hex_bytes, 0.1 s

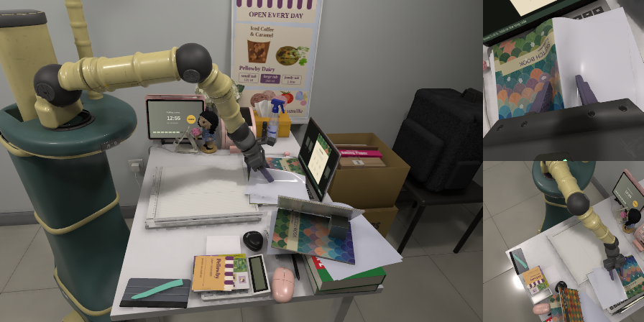R 137 640 894, 58 81 -1, -2 0 -100, 46. Camera 670, 2 55 84, 100 -5 0

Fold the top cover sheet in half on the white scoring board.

8158007E3800800800A12
